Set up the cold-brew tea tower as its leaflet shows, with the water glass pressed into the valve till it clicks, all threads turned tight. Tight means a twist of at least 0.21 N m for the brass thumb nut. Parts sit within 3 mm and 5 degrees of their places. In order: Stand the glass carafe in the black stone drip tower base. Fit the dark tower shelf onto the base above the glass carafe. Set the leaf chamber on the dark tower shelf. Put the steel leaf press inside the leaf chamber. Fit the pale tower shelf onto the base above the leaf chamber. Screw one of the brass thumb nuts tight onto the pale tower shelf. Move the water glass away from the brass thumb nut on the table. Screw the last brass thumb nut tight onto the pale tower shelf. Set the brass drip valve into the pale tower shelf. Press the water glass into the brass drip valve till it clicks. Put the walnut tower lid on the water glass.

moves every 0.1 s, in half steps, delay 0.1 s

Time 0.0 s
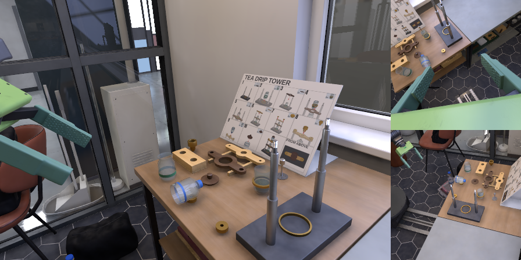C522 R457538325573567513519498402104e396381308

hold
B505500500
B516500500
B528500500
B532500500
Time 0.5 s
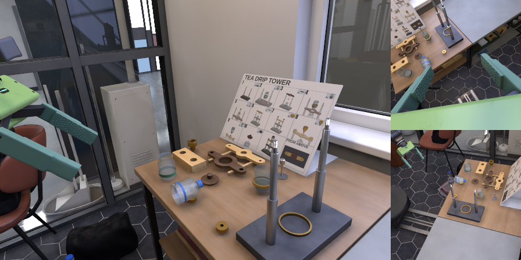C522 R460537327573567513519498402104e399381310

B524500500
hold
hold
hold
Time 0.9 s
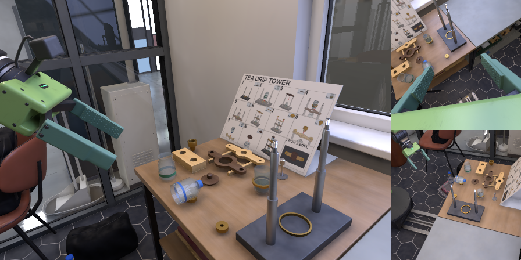C522 R467538332573567513519498402104e407381315

hold
hold
hold
R501502504500500500480
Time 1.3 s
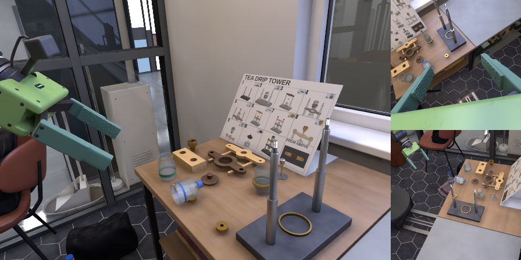C522 R467538331573567513519498402104e407381315

R501506513498500501500
R501516531495498503500
R501526549495496505500
R503534573494494507500
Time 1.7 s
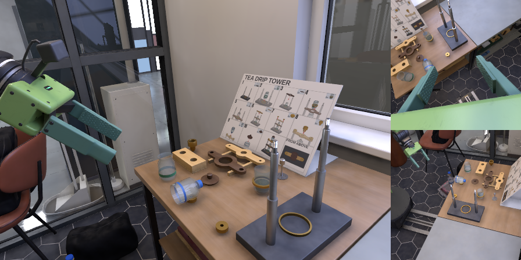C522 R467540336572568512520496402084e407382318

R502540587492494506500
R503546593492496508500
R504548596494496509500
R504546596494494509500
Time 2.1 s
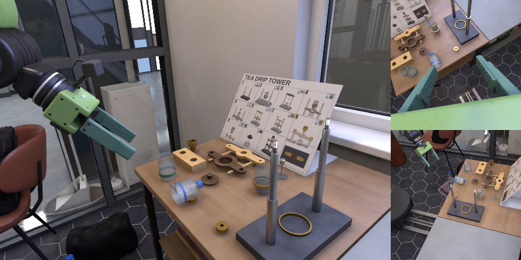C522 R468550355567573511524492403084e407389332

R504546597496496509500
R503546599498496510500
R502546597498496508500
R502546597500498508500
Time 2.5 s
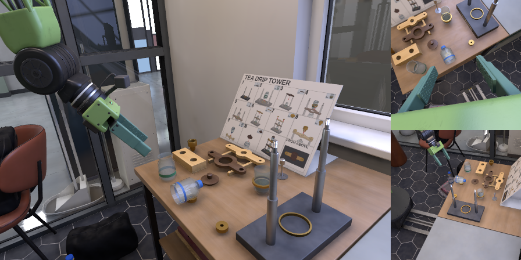C522 R469560377562578510528490404084e408398348

R504546597502498511500
R504546597502498511500
R502546597504498509500
R502546597504496509500
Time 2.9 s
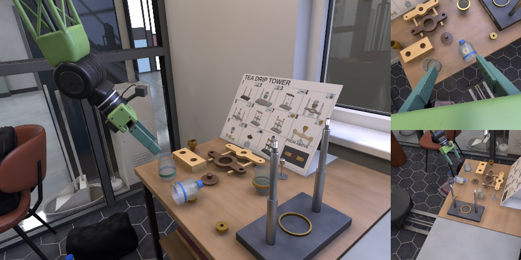C522 R469571399556582511529493405084e408408361

R503544591506498510500
R502536579506498510500
R502526560504498507500
R502514535
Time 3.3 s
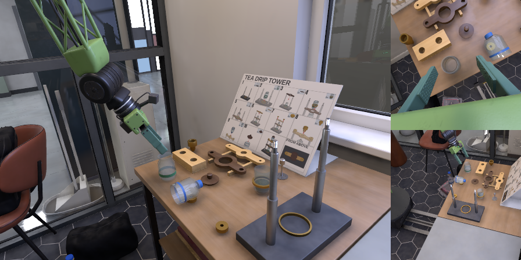C522 R469580418549586515531498405084e409419372

R500508518
R500502508502498500500
hold
hold
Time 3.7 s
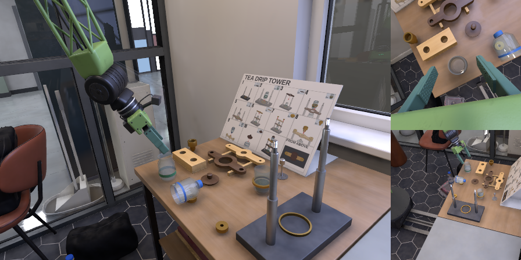C522 R470582422548586516532500405084e409422374

hold
R502504500
R502514500
R503532503
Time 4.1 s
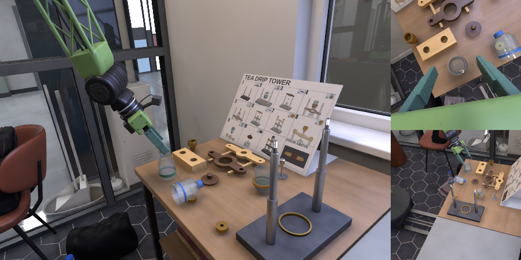C522 R470582422548586516532500405084e409422374

R507548504
R509560504
R507562504
R507558504
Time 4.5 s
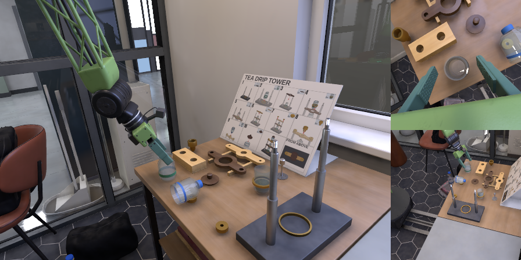C522 R471593422548586516532500405084e413430378

R508552502
R506540501
R504530501
R502516500
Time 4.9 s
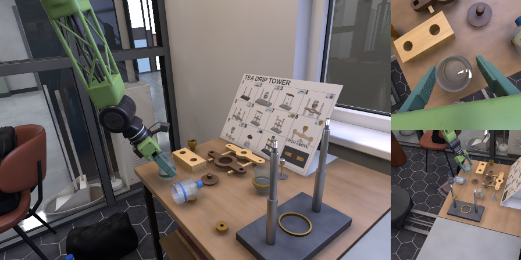C522 R473604423548586516532500405084e417440382

R502508500
hold
hold
R500500500500500500463
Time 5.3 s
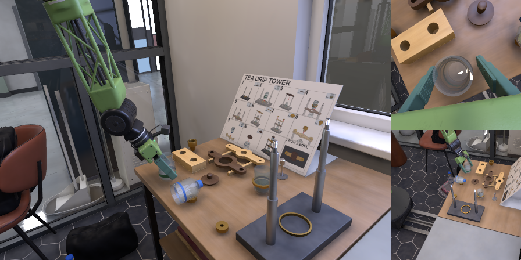C522 R473605423548586516532500405084e418442383

hold
hold
hold
hold
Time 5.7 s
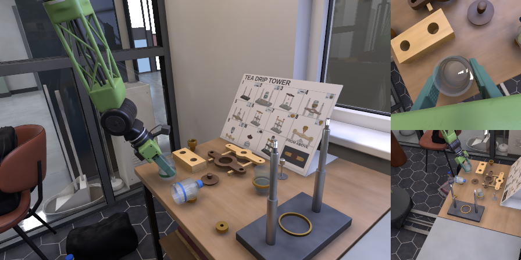C522 R473605423548586516532500405057e418442383

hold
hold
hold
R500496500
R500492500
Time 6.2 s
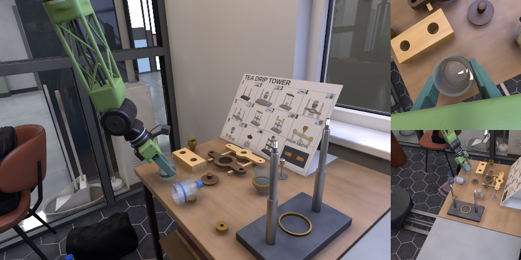C522 R473605423548586516532500405056e418442383

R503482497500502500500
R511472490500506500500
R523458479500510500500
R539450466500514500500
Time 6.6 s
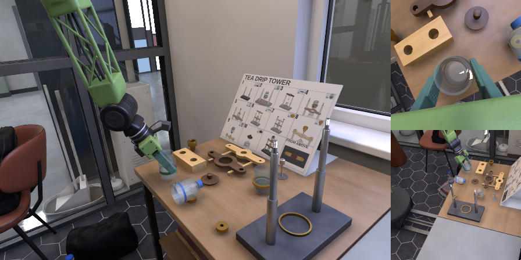C522 R474602422549586515530500405057e417439381

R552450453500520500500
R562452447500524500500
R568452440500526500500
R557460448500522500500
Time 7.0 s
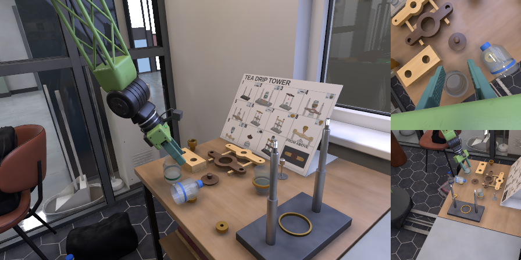C522 R487590411550586507514500401047e421431372

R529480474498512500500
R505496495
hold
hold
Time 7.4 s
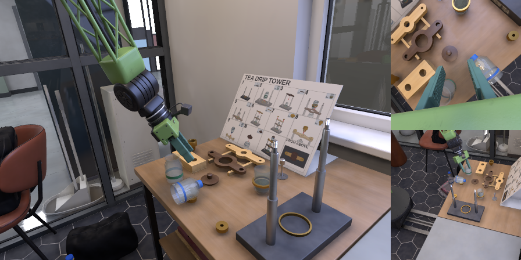C522 R492586406551586503506500400047e423428367

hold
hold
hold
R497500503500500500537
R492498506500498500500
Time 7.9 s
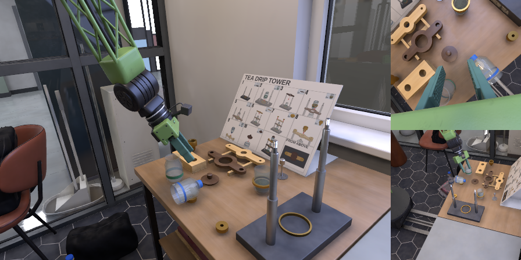C522 R492586406551586503506500400047e423428367

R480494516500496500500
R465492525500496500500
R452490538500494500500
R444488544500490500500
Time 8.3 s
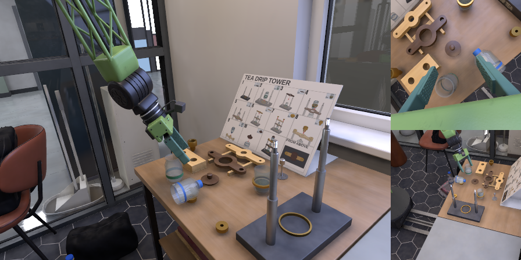C522 R487584410551586504508500400084e420427369

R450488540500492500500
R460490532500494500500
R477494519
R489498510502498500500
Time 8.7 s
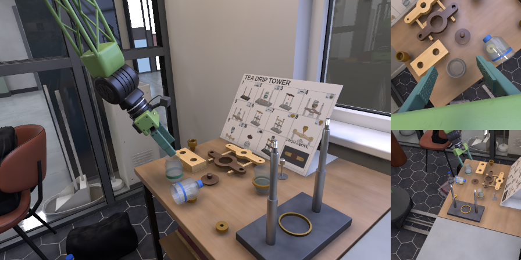C522 R477582418551586507514500401084e412424374

R497500503
R498500500
hold
hold
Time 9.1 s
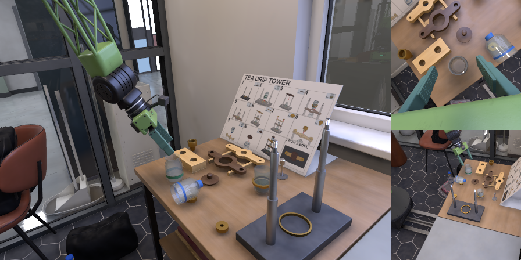C522 R476582419551586508515500401084e411424374

R502506500
R502514499
R504530499
R506546499498500500500
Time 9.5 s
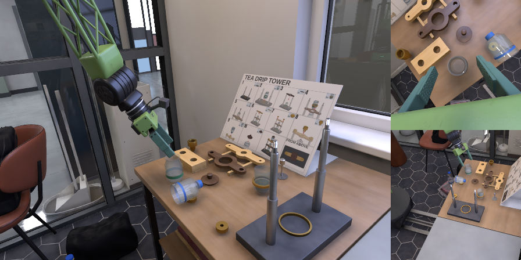C522 R476584419551586508515500401084e412425375

R508558500
R508562500
R508558500
R508552500
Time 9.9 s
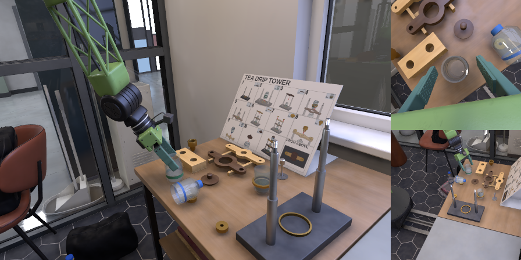C522 R478595419551586507515500401084e416435379

R506540499
R504528501
R502516500
R502508500
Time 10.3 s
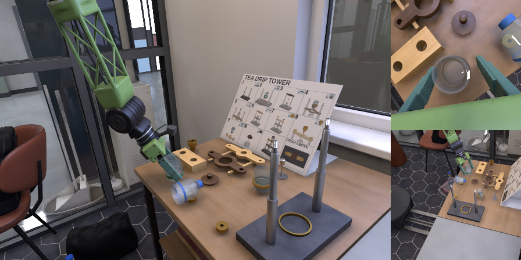C522 R479604419551586507514500401084e420442382

hold
hold
R500500500500500500463
hold
hold
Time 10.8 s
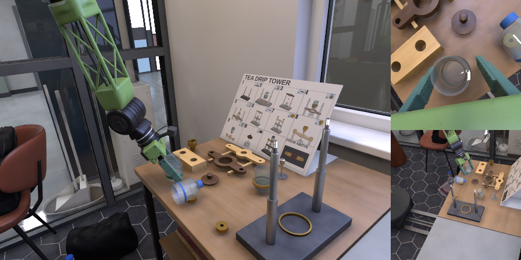C522 R479605419551586507515500401081e420443382

hold
hold
hold
hold
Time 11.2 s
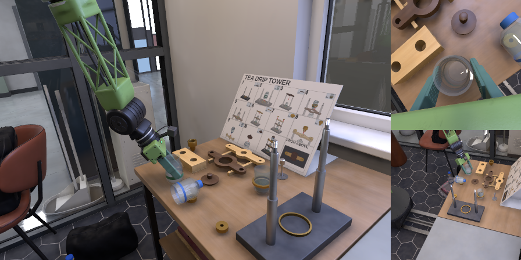C522 R479605419551586507515500401057e420443382

hold
R500496500
R500492500
R503478495500502500500
R511462488500504500500
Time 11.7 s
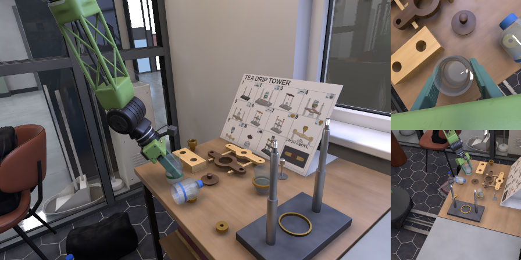C522 R479605419551586507515500401057e420443382

R526446477500510500500
R541436466500514500500
R552432453500518500500
R560430444500522500500
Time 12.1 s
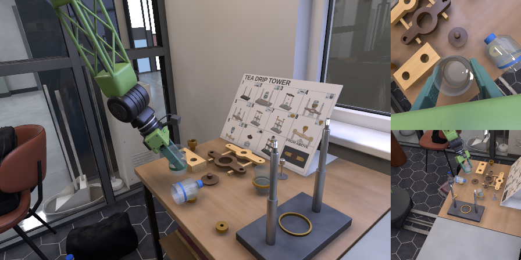C522 R485594414551586504508500400057e420434375

R561432442500524500500
R563432443500524500500
R563430443500524500500
R563430441500524500500
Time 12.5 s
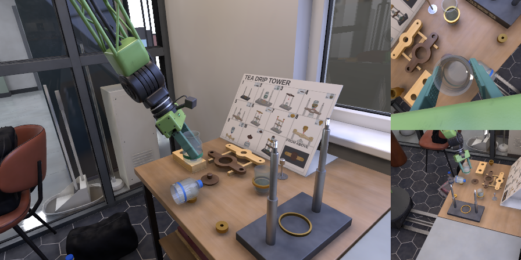C522 R497580403551586496492500400057e424425363

R563430441498524500500
R563430443498526500500
R563432443500526500500
R563436441500524500500
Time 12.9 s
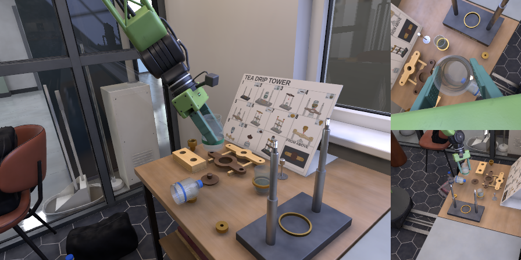C522 R511565390549586486474500403057e427417352

R566448437500524500500
R570460436499524498500
R575478433499522498500
R573490433500522500500
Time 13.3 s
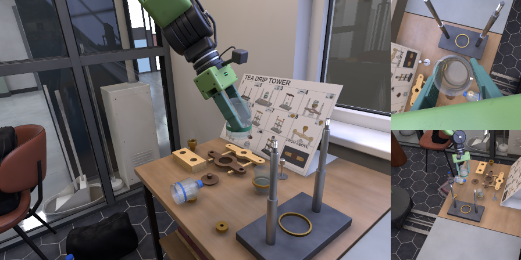C522 R525552377545586478456500410057e432415342

R565496441500520500500
R549498456500514498500
R529500474499508498500
R515500487498504500500
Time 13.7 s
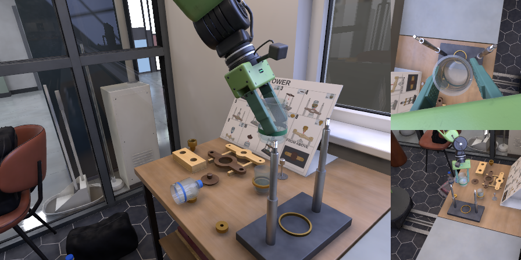C522 R542550362541586470442500419057e440420336

R505498495500502500500
hold
hold
hold
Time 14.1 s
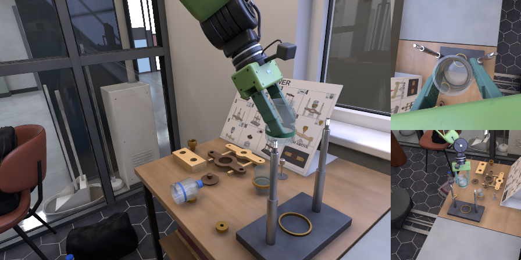C522 R543550360541586469440500420057e441420335

hold
R500500500
hold
R505506497
R510516492
R520540484
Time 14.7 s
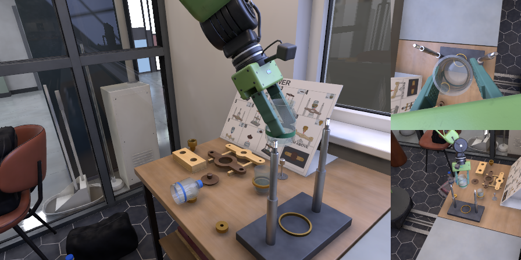C522 R544550360541586469440500420057e442421335

R528562476
R533580473
R530586476500500500500
R520588484
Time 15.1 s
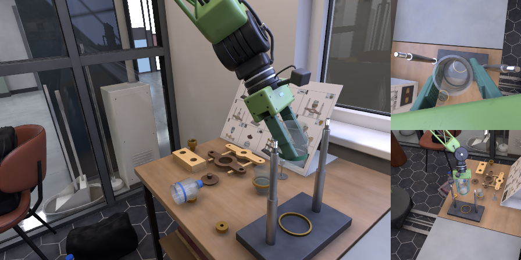C522 R550563355540586469440500420057e449430334

R508588494
R500584498500500500500
R500582500
R500572500
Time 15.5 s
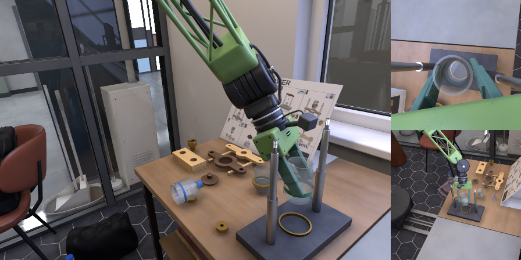C522 R552580353540586469440500420057e457443336

R500558500
R498542500
R498530500
R500522500
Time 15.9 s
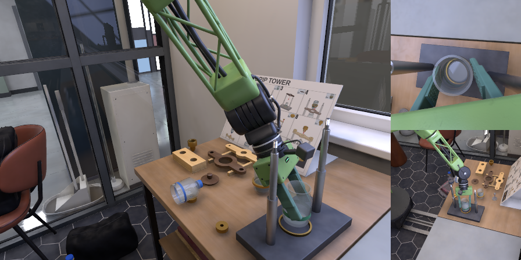C522 R552596353540586469440500420057e461453338

R500514502
R500508500
hold
R500502500
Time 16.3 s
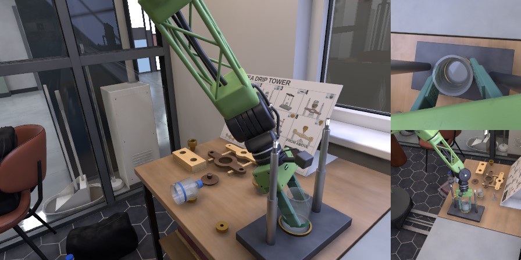C522 R552600353540586469440500420057e462456339

hold
hold
R500502500500500500513
hold
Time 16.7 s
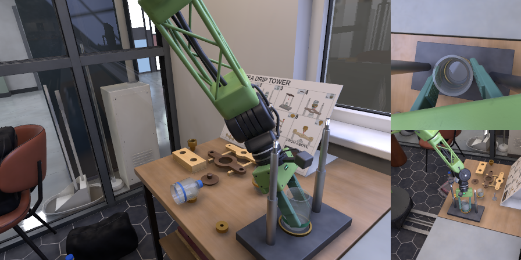C522 R552600353540586469440500420057e462456339

hold
hold
hold
hold
R498496501
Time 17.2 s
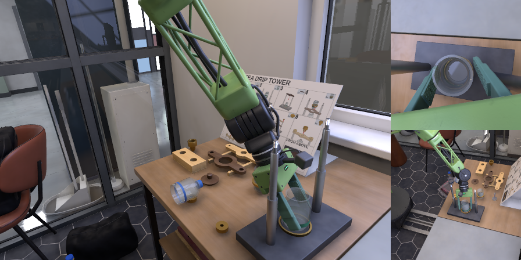C522 R552600353540586469440500420070e462456339

R495492503
R490480508
R485468513
R478456522501502502500
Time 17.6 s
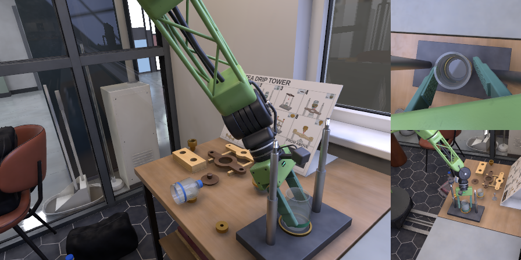C522 R551597354540586469440500420070e461454339

R474454533503506503500
R470464548505514505500
R468476566508520508500
R467492581512526509500
